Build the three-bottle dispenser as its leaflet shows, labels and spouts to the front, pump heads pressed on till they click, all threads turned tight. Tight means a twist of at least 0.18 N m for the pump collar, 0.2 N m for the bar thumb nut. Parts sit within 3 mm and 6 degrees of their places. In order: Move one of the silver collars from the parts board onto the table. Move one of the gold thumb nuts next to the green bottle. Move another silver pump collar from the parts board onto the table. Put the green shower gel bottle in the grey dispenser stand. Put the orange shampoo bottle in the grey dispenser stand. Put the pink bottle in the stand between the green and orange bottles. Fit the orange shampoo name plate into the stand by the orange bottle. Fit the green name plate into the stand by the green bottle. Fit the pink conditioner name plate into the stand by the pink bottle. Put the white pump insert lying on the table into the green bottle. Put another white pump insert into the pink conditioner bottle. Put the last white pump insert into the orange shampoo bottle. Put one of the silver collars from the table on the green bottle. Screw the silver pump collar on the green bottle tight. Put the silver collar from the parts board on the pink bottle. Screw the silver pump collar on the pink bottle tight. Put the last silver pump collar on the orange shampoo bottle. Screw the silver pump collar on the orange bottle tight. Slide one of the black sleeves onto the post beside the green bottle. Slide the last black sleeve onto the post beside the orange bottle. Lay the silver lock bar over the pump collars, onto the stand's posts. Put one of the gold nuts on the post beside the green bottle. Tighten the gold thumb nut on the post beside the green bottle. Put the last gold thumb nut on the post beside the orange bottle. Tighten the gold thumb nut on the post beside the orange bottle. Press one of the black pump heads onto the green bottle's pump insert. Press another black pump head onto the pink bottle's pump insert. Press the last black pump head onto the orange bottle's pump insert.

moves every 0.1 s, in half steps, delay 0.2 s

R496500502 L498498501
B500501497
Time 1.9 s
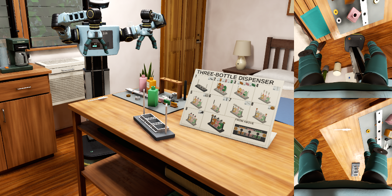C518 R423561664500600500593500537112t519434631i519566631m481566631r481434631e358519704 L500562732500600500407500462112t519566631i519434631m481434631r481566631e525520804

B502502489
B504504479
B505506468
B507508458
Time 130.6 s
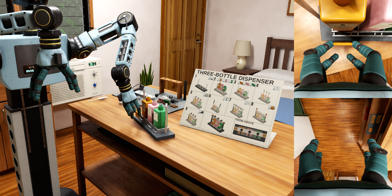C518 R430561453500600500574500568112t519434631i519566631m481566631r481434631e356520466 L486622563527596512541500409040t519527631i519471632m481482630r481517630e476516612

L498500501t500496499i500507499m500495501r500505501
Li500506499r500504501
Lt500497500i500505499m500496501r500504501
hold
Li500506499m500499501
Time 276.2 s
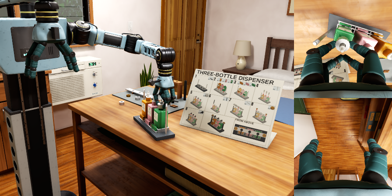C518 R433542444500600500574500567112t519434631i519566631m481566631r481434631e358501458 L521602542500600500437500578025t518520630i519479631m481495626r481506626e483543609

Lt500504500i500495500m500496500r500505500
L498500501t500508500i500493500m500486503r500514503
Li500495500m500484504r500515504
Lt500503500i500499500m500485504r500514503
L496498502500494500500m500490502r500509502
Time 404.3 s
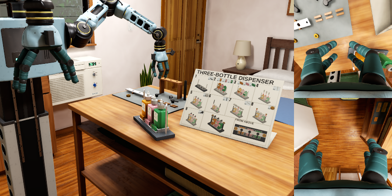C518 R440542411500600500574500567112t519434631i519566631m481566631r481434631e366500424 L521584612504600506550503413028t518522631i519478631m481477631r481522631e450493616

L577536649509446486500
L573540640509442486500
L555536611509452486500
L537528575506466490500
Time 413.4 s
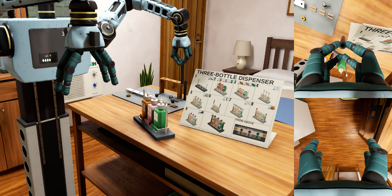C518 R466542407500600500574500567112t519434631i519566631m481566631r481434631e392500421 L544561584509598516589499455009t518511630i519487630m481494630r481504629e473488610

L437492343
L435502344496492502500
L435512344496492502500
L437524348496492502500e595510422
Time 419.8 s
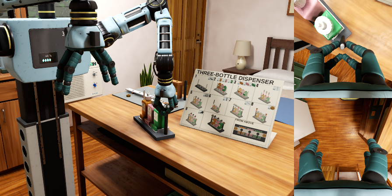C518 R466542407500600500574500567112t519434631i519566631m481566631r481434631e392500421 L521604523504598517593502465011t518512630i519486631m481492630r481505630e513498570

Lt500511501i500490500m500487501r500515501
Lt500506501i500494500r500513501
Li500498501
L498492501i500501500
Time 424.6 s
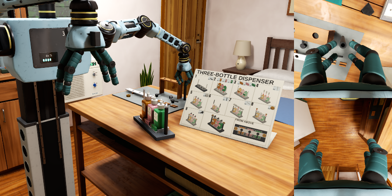C518 R466542407500600500574500567112t519434631i519566631m481566631r481434631e392500421 L559606656510598515584500446028t518522631i519478631m481478631r481522631e493520612

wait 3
Lt500499500
L496498497t500494498i500508498m500508498r500493498
Lt500498500i500503500m500503500r500497500
Lt500493498i500510497m500510497r500490497
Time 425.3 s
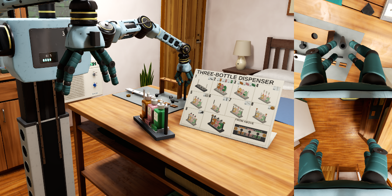C518 R466542407500600500574500567112t519434631i519566631m481566631r481434631e392500421 L560607656510598515584500446028t518522631i519478631m481478631r481522631e493521612

Lt500501501i500499501m500499501r500502501
Lr500502501
hold
hold
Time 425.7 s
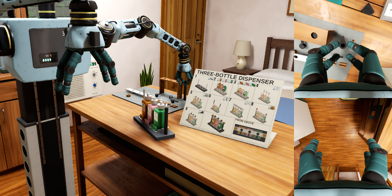C518 R466542407500600500574500567112t519434631i519566631m481566631r481434631e392500421 L559607655510598515584500446016t518516630i519484629m481484629r481516629e493521612

Lt500495500i500504500m500504500r500496500
Lm500505500
Lt500495500i500505500m500505500r500496500
Lt500495500i500504500m500505500r500496500
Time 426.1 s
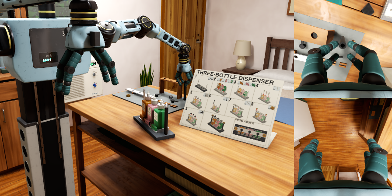C518 R466542407500600500574500567112t519434631i519566631m481566631r481434631e392500421 L559607655510598515584500446018t518517631i519483631m481483631r481518631e493521612

Lt500495500i500502500m500505500r500496500
Lt500500499i500499500m500505500r500496500
L496498500t500501499m500505500r500496500
Lm500505500r500496500
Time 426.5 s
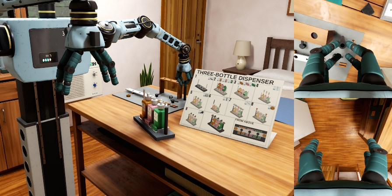C518 R466542407500600500574500567112t519434631i519566631m481566631r481434631e392500421 L559607655510598515584500446012t518513632i519484632m481489631r481513631e493521612

Lm500505500r500496500
Li500501500r500496500
Lr500496500
Lr500495500
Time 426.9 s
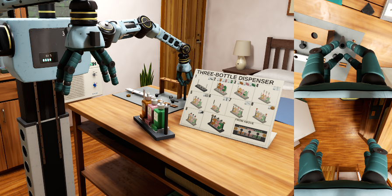C518 R466542407500600500574500567112t519434631i519566631m481566631r481434631e392500421 L559607655510598515584500446014t518514631i519484631m481494631r481509631e493521612

Lt500494498i500511496m500511495r500491496
Lt500487494i500521490m500521488r500481489
Lt500481491i500529484m500529481r500474482
Li500527486r500474483
Lt500483492m500527482r500475484
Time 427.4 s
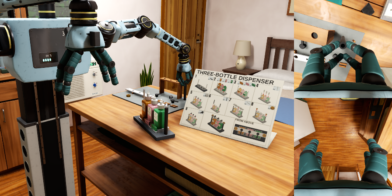C518 R466542407500600500574500567112t519434631i519566631m481566631r481434631e392500421 L559607655510598515584500446009t518512630i519487630m481495631r481506631e493521612

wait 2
L497480499
L497460499
L497438499
L495424494500504500500e473468514
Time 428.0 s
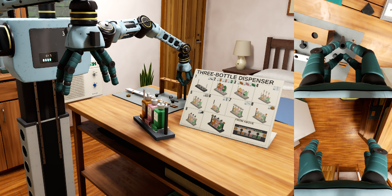C518 R466542407500600500574500567112t519434631i519566631m481566631r481434631e392500421 L559605655510598515584500446009t518512630i519487630m481496631r481506630e493520612

L490418467497528504500
L483418437497556508500
L474418403496578509500
L471416380494588510500
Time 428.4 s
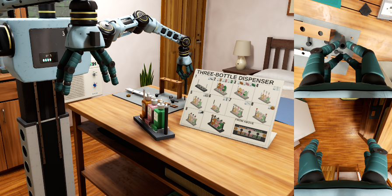C518 R466542407500600500574500567112t519434631i519566631m481566631r481434631e392500421 L559594653510598514580501440009t518512630i519487630m481496631r481506630e489515614

L468418364494588510500
L466422356496586509500
L466428351495580507500
L465432349494576505500
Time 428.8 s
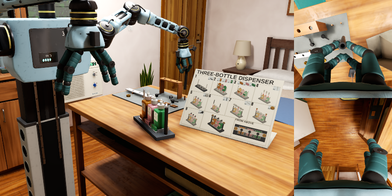C518 R466542407500600500574500567112t519434631i519566631m481566631r481434631e392500421 L555581634510599508545503411009t518512630i519487630m481496631r481506630e478504617

L464438348494574505500e470482502
L464442348493574504500
L465446345492572502500
L464450343494572501500
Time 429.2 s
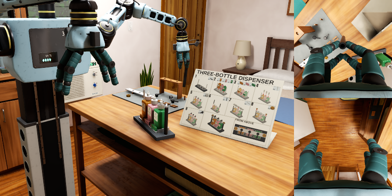C518 R466542407500600500574500567112t519434631i519566631m481566631r481434631e392500421 L550571610510600502504502400009t518512630i519487630m481496631r481506630e471497617

L463454341494574501500
L462460340493576499500
L462464340492580497500
L462468340492584497500
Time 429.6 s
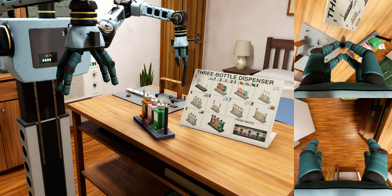C518 R466542407500600500574500567112t519434631i519566631m481566631r481434631e392500421 L545563585509600497465500406009t518512630i519487630m481496631r481506630e470496617

L462470340492592493500
L464474343491596491500
L467476366492580493500
L473480397493556495500
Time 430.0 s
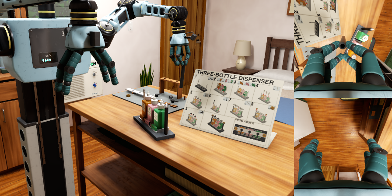C518 R466542407500600500574500567112t519434631i519566631m481566631r481434631e392500421 L540558560509599490427499432009t518512630i519487630m481496631r481506630e476499616

L481486438495532498500
L490492467
L494496488497506499500
hold
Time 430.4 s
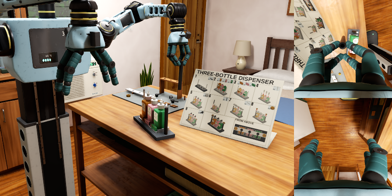C518 R466542407500600500574500567112t519434631i519566631m481566631r481434631e392500421 L536555544507599485410500457009t518512630i519487630m481496631r481506630e485503613

hold
hold
B497500500
B488500500
B474500500
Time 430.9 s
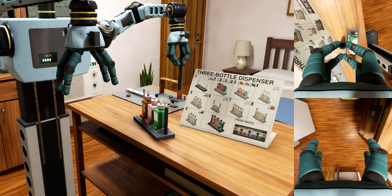C518 R466542407500600500574500567112t519434631i519566631m481566631r481434631e392500421 L536555543507598484409500459009t518512630i519487630m481496631r481506630e485504613

B461500500
B451500501
B443500501
B438500500
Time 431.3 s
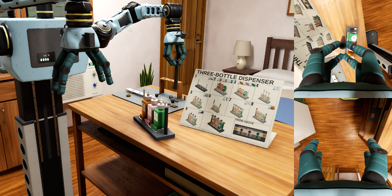C518 R460543414499600500574500567112t519434631i519566631m481566631r481434631e384500428 L530555550507599484409500459009t518512630i519487630m481496631r481506630e478504621

B437500500
B440500500
B445500500
B453500500
